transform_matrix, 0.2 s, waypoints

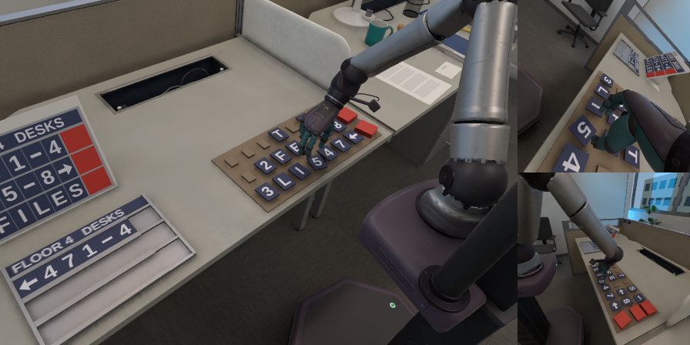R 442 55 69, 0 0 -100, -20 98 0, 47, tips 15 16 125, 24 78 125, 7 78 125, -10 40 66, -22 39 59. Base. Camera -141 657 794, 56 -41 -72, -49 -86 10
matrix: -0.979 -0.204 0.000 0.442 -0.204 0.979 0.004 0.055 -0.001 0.004 -1.000 0.069; gripper: 0.047; thumb: 0.015 0.016 0.125; index: 0.024 0.078 0.125; middle: 0.007 0.078 0.125; ring: -0.010 0.040 0.066; little: -0.022 0.039 0.059
base: 0.000 0.000 0.000

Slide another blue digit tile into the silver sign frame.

matrix: -0.979 -0.205 -0.004 0.442 -0.205 0.979 -0.001 0.000 0.004 0.000 -1.000 0.066; thumb: 0.016 0.016 0.125; little: -0.021 0.039 0.059
